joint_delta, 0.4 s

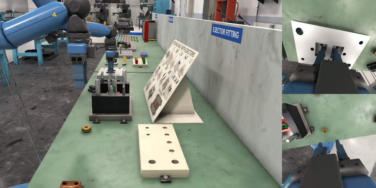R joints 1 3 110 0 -113 -1, 441 -223 182, 0 0 -100, 0 -100 0, 44. L joints 35 24 57 0 -82 -35, 483 498 54, 0 0 -100, -1 -100 0, 29. Torso joints 832. Base. Camera 588 -1006 398, 5 95 -31, 100 -4 2

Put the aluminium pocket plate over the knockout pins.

L500500500500500498471 B500500500
